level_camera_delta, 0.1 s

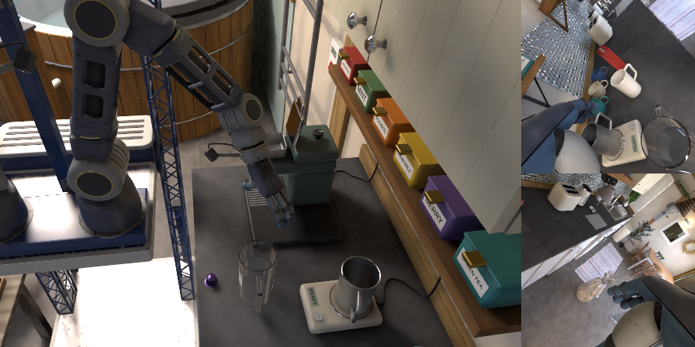R -339 380 372, 0 100 0, 15 0 -99, 81, tips 13 -10 103, 18 89 104, 3 90 105, -11 90 102. L 33 681 629, 0 100 0, -61 0 79, 81, tips 13 31 89, 18 -110 90, 3 -111 91, -11 -111 88. Camera 1851, 3 68 74, 100 -4 0

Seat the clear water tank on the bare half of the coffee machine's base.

R500500500 L496548482500494499500t500500500m500500500r500501500
